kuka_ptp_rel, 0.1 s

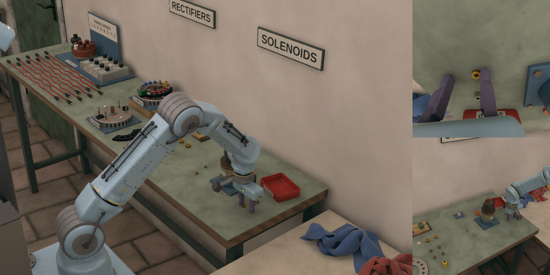R joints 13 42 15 96 -28 51 -4, 602 -33 13, 0 0 -100, 2 100 0, 41. Torso joints 488. Camera -399 -1164 1080, 53 70 -48, 79 -61 -1

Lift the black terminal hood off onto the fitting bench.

GRIP(63.6)
